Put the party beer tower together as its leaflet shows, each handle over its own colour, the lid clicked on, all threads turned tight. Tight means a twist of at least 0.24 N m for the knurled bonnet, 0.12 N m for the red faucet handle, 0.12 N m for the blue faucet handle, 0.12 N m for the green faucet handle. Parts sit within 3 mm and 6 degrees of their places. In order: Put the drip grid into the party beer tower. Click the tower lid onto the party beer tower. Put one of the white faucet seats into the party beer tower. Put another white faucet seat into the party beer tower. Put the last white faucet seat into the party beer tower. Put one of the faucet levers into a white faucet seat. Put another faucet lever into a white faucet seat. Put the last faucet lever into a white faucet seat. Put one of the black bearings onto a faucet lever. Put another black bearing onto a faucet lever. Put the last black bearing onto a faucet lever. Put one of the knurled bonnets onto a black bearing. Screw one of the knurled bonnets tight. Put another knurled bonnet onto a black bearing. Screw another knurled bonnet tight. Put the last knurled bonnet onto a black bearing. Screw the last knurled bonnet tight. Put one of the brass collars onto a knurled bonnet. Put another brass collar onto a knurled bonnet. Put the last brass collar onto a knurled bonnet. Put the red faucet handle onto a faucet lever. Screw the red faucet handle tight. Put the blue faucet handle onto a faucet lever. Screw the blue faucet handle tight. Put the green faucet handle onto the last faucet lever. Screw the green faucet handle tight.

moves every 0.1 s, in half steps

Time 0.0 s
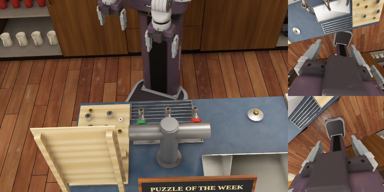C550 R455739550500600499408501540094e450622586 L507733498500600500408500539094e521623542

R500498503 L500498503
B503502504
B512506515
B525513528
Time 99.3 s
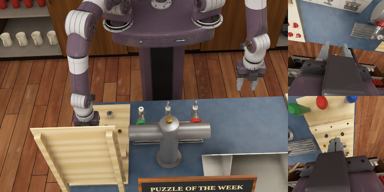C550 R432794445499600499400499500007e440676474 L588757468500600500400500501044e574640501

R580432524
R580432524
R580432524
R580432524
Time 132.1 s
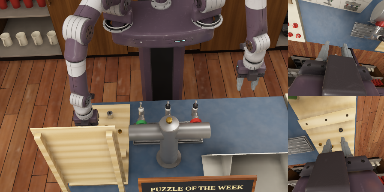C550 R426809455501600500400501501033e435686477 L588757468500600500400500501044e574640501

R469586506
R484568505
R494548505
R500524503
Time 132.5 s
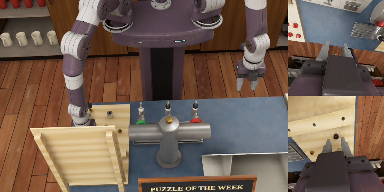C550 R421824456500600500400500501033e431701476 L588757468500600500400500501044e574640501

R501506502
hold
hold
hold
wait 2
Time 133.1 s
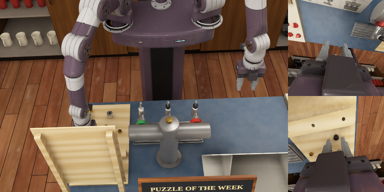C550 R421825456500600500400500501033e431701476 L588757468500600500400500501044e574640501

R501498502
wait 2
R500514500
R500530500
R500532500
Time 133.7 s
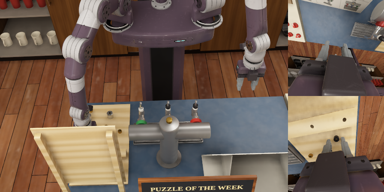C550 R422828456500600500400500501033e431705476 L588757468500600500400500501044e574640501

R498526501
R498514501
R501504502
hold
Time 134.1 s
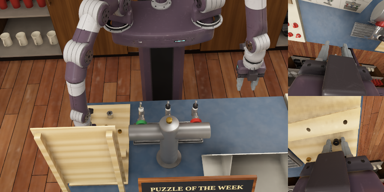C550 R421832455500600500400500501033e431709476 L588757468500600500400500501044e574640501

hold
R500498503500500500467
hold
hold
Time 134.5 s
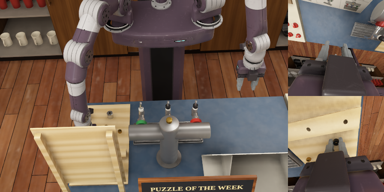C550 R421832456500600500400500501019e431709476 L588757468500600500400500501044e574640501

hold
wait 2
R501476502
R506452501
R517428502
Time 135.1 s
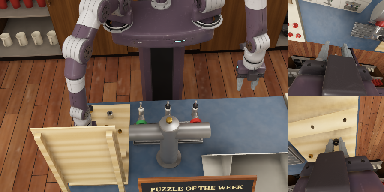C550 R422825456500600499400500501019e432704476 L588757468500600500400500501044e574640501

R531412504
R545406506
R553406507
R558410506
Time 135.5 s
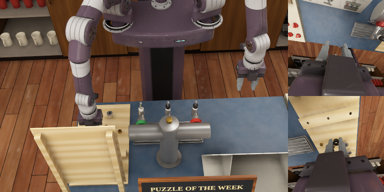C550 R432805456499600499400499501019e438684476 L588757468500600500400500501044e574640501

R562412505
R562412505
R563410506
R563412506
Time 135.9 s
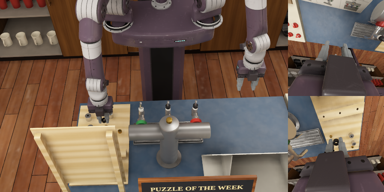C550 R446786457499600499400499501019e450666481 L588757468500600500400500501044e574640501

R563414506
R568416506
R571420506
R576428507
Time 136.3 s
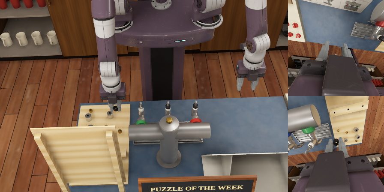C550 R461769458499600499400499501019e460651490 L588757468500600500400500501044e574640501

R585436508
R589450507
R586468506
R569484504
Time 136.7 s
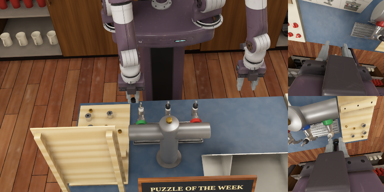C550 R479759459499600500400499501019e471644497 L588757468500600500400500501044e574640501

R546496504
R524500504
R510500503
hold
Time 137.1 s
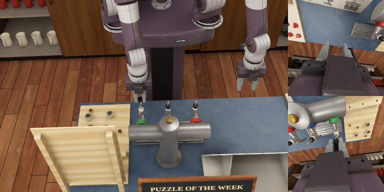C550 R484760460500600500400500501019e474644497 L588757468500600500400500501044e574640501

R500498503
hold
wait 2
R498502501
R498506501
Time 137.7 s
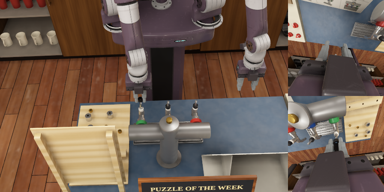C550 R484760460501600500400501501019e474644497 L588757468500600500400500501044e574640501

R498508504
R498508504
R500510503
R498510501
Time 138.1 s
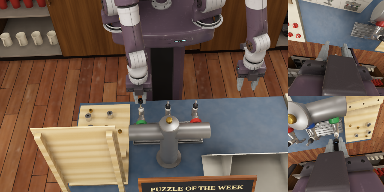C550 R484762460500600500400500501019e475646496 L588757468500600500400500501044e574640501

R498510501
R498508501
R500508503
R500508503
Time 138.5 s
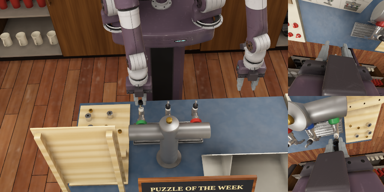C550 R484765460500600500400500501019e475647494 L588757468500600500400500501044e574640501

R498510501
R497510502
R497510502
R500508503
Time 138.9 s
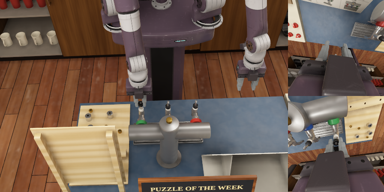C550 R484767460500600500400500501019e475649493 L588757468500600500400500501044e574640501

R500508503
R498508501
R498510501
R500510503
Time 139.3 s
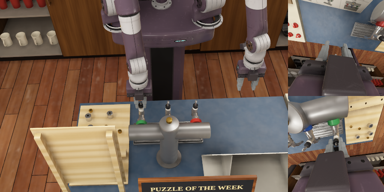C550 R484769460500600500400500501019e476650492 L588757468500600500400500501044e574640501

R500510503
R498508501
R498508501
R498508501
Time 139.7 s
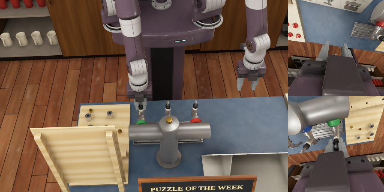C550 R484772460500600500400500501019e476652490 L588757468500600500400500501044e574640501

R500510503
R500510503
R498506501
R498498501
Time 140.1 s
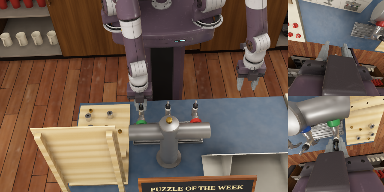C550 R484773460500600500400500501019e476653489 L588757468500600500400500501044e574640501

hold
hold
hold
hold
hold
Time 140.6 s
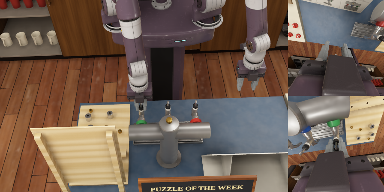C550 R484773460500600500400500501019e476653490 L588757468500600500400500501044e574640501

R500498503500500500514
hold
R498500501
hold
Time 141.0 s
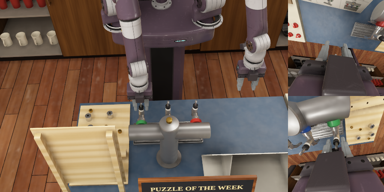C550 R484773460500600500400500501033e476653490 L588757468500600500400500501044e574640501

hold
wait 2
R498494501
R498478501
R496458505500500500510
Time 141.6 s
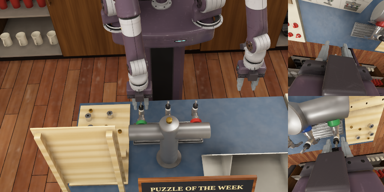C550 R484770460500600500400500501033e476652491 L588757468500600500400500501044e574640501

R484444515
R468444527
R449478545
R436518558
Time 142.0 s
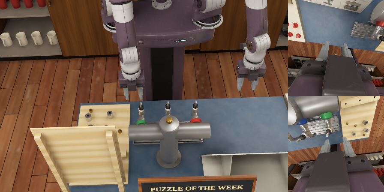C550 R476763467501600500400501501043e471644498 L588757468500600500400500501044e574640501

R433546557
R438560554
R444570551
R447574549
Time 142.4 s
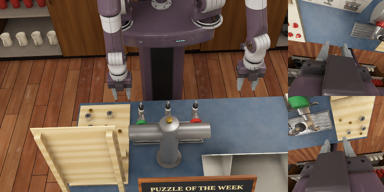C550 R463777477500600500400500501043e464650494 L588757468500600500400500501044e574640501

R450576546e459564474 Le502500499
R453578544e455572464
R455580543e448578459
R454580538e444582470 Le502500499
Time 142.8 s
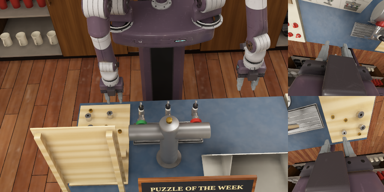C550 R452794486500600501400500501043e454665486 L588757468500600500400500501044e574639500

R457584539498500501500
R461582538
R466582534498500501500
R472578526
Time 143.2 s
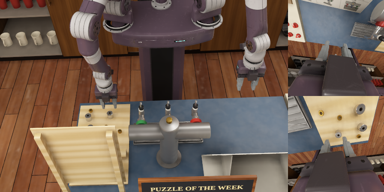C550 R444813493501600500400501501043e441684483 L588757468500600500400500501044e574639500

R482564516
R492544509
R498522507
R501506504
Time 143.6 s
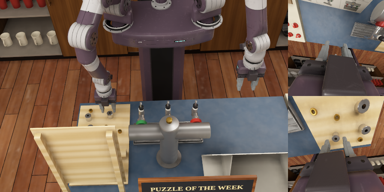C550 R442821495500600500400500501043e437695483 L588757468500600500400500501044e574639500

hold
hold
hold
R500514503
R501528504
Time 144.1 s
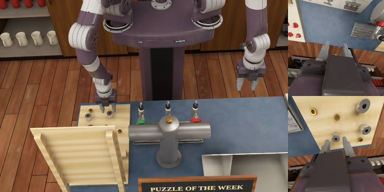C550 R442822495500600500400500501043e437697483 L588757468500600500400500501044e574639500

R502532503
R501528502
R500526500
R500524503
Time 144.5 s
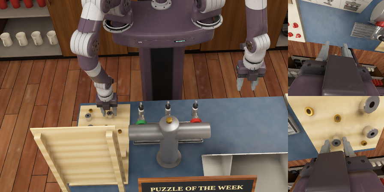C550 R442829495500600500400500501043e438704482 L588757468500600500400500501044e574639500

R500514503
hold
hold
hold
R501498502500500500460
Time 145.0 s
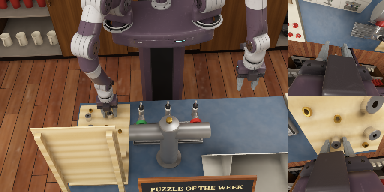C550 R442831495500600500400500501043e437706483 L588757468500600500400500501044e574639500

R501498502500500500460
R500498503500500500460
R500500503500500500490
R501500502499500498490
